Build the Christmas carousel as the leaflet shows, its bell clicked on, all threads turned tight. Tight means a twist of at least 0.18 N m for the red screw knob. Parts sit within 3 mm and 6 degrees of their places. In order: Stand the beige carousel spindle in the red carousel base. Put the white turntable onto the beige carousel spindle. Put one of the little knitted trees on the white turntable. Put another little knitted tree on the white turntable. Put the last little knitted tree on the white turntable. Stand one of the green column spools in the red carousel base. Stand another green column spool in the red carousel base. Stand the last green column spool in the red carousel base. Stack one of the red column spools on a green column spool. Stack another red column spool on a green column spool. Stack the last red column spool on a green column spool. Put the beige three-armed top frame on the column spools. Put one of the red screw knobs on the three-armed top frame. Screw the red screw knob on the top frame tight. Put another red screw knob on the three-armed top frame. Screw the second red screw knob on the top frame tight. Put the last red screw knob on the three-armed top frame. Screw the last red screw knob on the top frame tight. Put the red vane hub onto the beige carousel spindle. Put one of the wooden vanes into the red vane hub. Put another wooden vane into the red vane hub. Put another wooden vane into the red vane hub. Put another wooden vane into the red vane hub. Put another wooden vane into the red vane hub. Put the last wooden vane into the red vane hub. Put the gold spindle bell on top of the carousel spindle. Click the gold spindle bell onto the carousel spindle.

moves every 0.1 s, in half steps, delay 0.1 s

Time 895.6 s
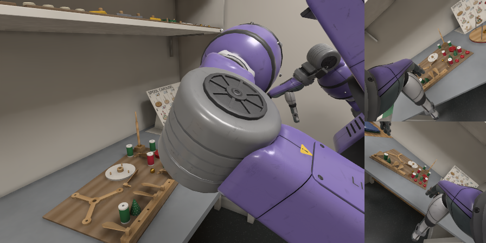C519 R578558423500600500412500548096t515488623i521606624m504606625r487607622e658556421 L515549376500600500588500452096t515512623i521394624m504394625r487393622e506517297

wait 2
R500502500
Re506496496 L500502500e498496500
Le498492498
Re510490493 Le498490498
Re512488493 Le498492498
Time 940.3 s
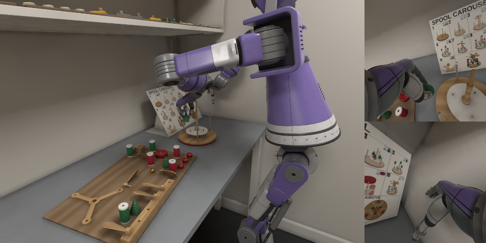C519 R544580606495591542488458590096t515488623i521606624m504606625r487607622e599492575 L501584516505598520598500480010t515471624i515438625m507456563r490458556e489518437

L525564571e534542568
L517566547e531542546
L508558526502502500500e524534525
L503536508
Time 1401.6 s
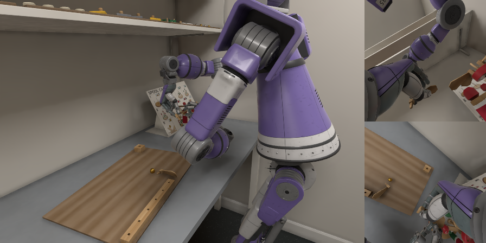C519 R488569482552580470430560539001t515534624i516556625m507545563r490543556e545525526 L504570487426515565508599486014t515467624i523439625m507439625r490460566e504566390

L511498489
hold
L500500500
Le494496506
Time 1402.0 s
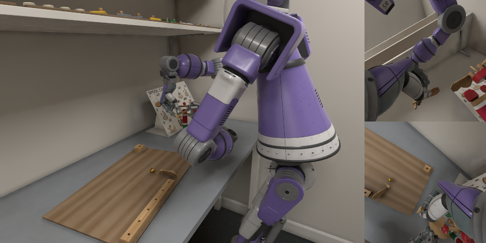C519 R488569482552580470430560539001t515534624i516556625m507545563r490543556e545525526 L505569486426515565507599486014t515467624i523439625m507439625r490460566e504566389

hold
hold
hold
R505478508504502504500 L491490483494506500500t500501500i500499500m500499500
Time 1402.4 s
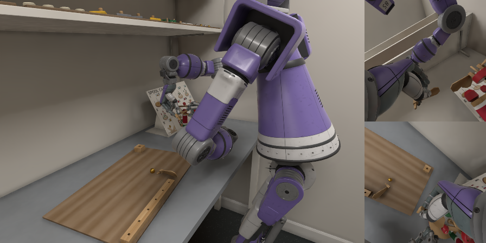C519 R488569482552580470430560539001t515534624i516556625m507545563r490543556e545525526 L505569486426515565507599486014t515467624i523439625m507439625r490460566e504565390

R513454519509506509500e512466527 L484482463488512501500
R524442535513508515500e529450546 L476494445482518499500
R533442548517510519500e541456549 L474512438478524499500
R538444558521512523500e551458551 L472520438476526502500
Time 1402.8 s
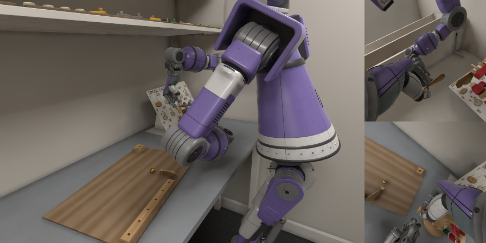C519 R493558489541588475427548549001t515534624i516556625m507545563r490543556e551517535 L501569475435524572505596472016t514468624i523438625m507438625r490460566e495556374

R540454558522512525500e557450548 L474522444476526502500
R542460557522512525500e561456544 L475522448476526500500
R540464560522512525500 L477522451476526500500
R542470563523512523500 L479524455476526502500
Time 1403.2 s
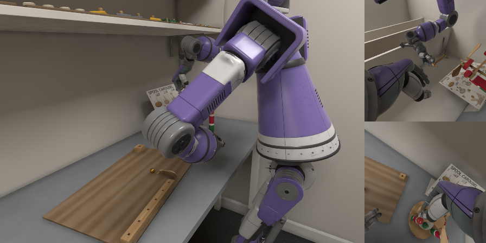C519 R501549503521597488425524562001t515534624i516556625m507545563r490543556e564509545 L496574464450538578498589455016t514468624i523438625m507438625r490460566e489540358

R547472569523512523500 L479522457476526502500
R551482575519510521500 L479524459476526500500
R553494583517508519500 L479524459474526500500
R554516585 L479524459474526500500
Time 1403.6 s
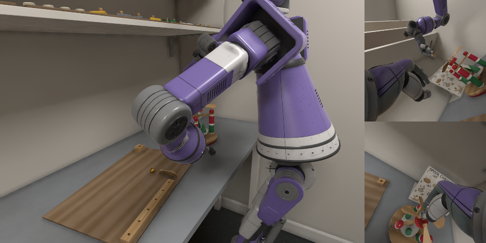C519 R511545520503600502428501569001t515534624i516556625m507545563r490543556e584507551 L493580454465552578487579441016t514468624i523438625m507438625r490460566e488526348

R547538577502502502500 L479524461476526500500
R534562558 L480526463476526502500
R525578541 L479528461476526502500
R514574523 L479530461476524500500
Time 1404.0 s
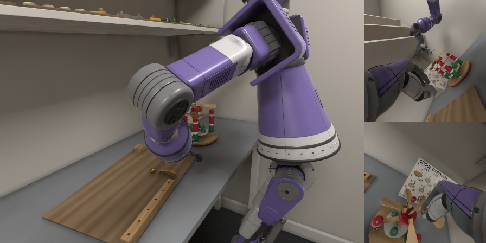C519 R519557533503600503428500570001t515534624i516556625m507545563r490543556e602511552 L489586445479566572473567431016t514468624i523438625m507438625r490460566e488517343

R507558510 L479530461474524500500
R502534502 L479534459474526500500
L479538459476526500500
L479544457474526500500e489496513
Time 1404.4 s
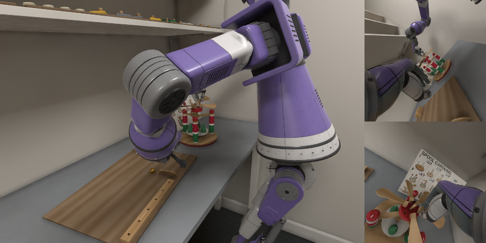C519 R520565535503600503429500570001t515534624i516556625m507545563r490543556e604513551 L485594436492579561460553426016t514468624i523438625m507438625r490460566e486512344

R500500500 L479548459476524500500e489506515
L484552465478520499500e483510523
L490548477484516499500e484514525
L495528488492510501500e491510517
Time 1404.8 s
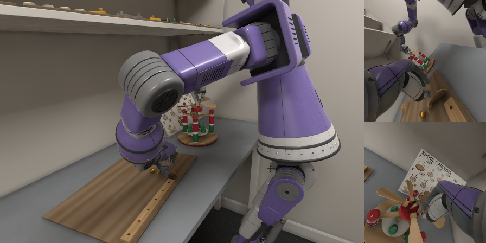C519 R520565535503600503429500570001t515534624i516556625m507545563r490543556e604514552 L482605428501587549448542425016t514468624i523438625m507438625r490460566e484514348

L498510496496504500500e496504506
hold
hold
hold
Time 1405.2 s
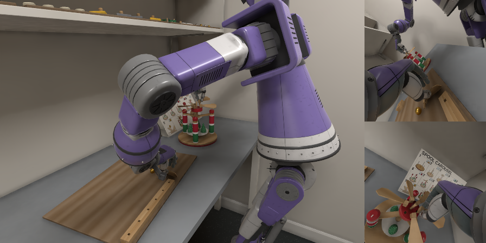C519 R520565535503600503429500570001t515534624i516556625m507545563r490543556e604514552 L481607427501588547447541426016t514468624i523438625m507438625r490460566e483515349

hold
R496504504498496500500
R495508508498492500500
R496510506
R498508502498498500500
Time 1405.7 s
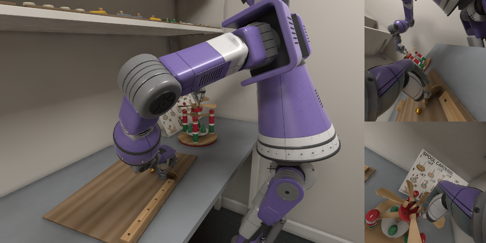C519 R519566536503600502426501567001t515534624i516556625m507545563r490543556e604514552 L481607427501588547447541426016t514468624i523438625m507438625r490460566e483515349

R500508500
R500508500
hold
R500502500
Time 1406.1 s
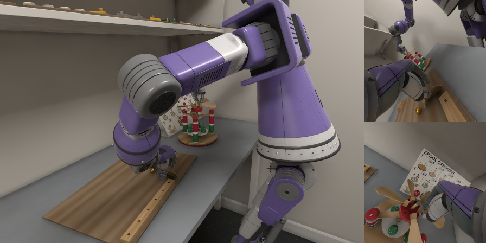C519 R519568536503600501426501567001t515534624i516556625m507545563r490543556e605514551 L481607427501588547447541426016t514468624i523438625m507438625r490460566e483515349

hold
hold
hold
R502504500
